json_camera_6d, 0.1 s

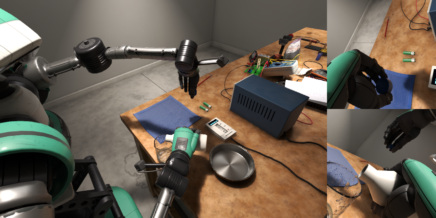R 78 108 630, 30 18 93, 11 -98 15, 11, tips 15 25 122, 21 55 123, 5 46 122, -12 52 120, -28 67 109. L 114 -68 686, 9 76 65, -19 65 -73, 23, tips 15 -24 124, 21 -63 125, 3 -60 126, -12 -55 122, -27 -58 109. Camera 594, -9 -76 -64
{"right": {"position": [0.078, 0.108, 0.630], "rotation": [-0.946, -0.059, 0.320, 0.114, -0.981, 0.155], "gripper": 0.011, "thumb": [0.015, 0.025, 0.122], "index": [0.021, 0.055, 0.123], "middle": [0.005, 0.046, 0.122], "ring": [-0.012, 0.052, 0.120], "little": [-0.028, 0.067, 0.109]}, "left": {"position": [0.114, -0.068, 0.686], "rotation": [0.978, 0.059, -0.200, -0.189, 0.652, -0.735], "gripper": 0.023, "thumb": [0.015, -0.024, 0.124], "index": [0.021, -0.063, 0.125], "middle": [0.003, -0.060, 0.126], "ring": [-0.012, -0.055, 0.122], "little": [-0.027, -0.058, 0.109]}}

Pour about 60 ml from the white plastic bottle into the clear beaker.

{"right": {"position": [0.077, 0.111, 0.633], "rotation": [-0.959, -0.159, 0.236, 0.195, -0.971, 0.140], "gripper": 0.000, "thumb": [0.019, 0.063, 0.107], "index": [0.019, 0.033, 0.114], "middle": [0.005, 0.040, 0.119], "ring": [-0.012, 0.050, 0.119], "little": [-0.028, 0.064, 0.109]}, "left": {"position": [0.113, -0.068, 0.686], "rotation": [0.978, 0.059, -0.200, -0.189, 0.652, -0.735], "gripper": 0.008, "thumb": [0.017, -0.039, 0.121], "index": [0.020, -0.052, 0.122], "middle": [0.004, -0.056, 0.124], "ring": [-0.012, -0.056, 0.122], "little": [-0.027, -0.058, 0.109]}}
